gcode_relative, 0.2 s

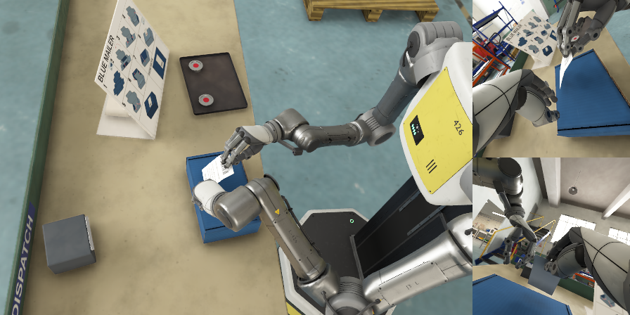R 579 -87 181, 71 46 -54, 56 9 82, 0, tips 18 45 134, 25 57 135, 7 56 135, -11 46 60. L 633 28 141, 0 0 -100, -49 87 0, 18, tips 16 -34 134, 25 -67 135, 7 -68 135, -11 -43 72. Base. Camera 721 496 1141, -15 -52 -84, -99 9 11

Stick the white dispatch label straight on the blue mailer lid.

T1 G91 G1 X0.4 Y0.7 Z-0.2
T2 G91 G1 X0.4 Y0.6 Z-0.3 A0.0 B0.0 C0.0 S17.8
